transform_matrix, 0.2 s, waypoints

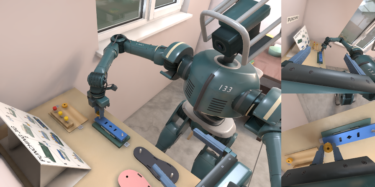R 402 -357 89, 0 0 -100, -7 100 0, 27. L 497 122 443, -13 -98 -18, -96 8 27, 110. Base. Camera 722 197 782, -56 -51 -66, -73 68 9
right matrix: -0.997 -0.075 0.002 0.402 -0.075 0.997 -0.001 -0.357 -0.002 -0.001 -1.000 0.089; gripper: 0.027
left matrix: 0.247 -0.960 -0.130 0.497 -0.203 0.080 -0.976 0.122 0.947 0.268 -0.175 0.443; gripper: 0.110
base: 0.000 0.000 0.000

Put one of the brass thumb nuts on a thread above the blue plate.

right matrix: -0.997 -0.074 0.003 0.401 -0.075 0.997 -0.002 -0.359 -0.003 -0.002 -1.000 0.084; gripper: 0.000
left matrix: 0.247 -0.960 -0.130 0.497 -0.203 0.080 -0.976 0.123 0.947 0.268 -0.175 0.444
